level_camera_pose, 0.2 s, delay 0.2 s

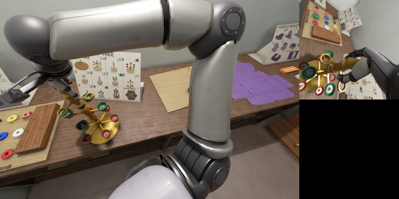R -264 251 209, 0 100 0, -86 0 52, 53, tips 13 3 103, 20 69 106, 5 69 105, -8 34 55. Base. Head -31 54. Camera 556, 0 81 59, 100 0 0
R434563302500600500414500552053t500500500i500500500m500500500r500500500 B500500500 E500500

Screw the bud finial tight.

R434563302501600501414500551046t500506501i499500500m501500500
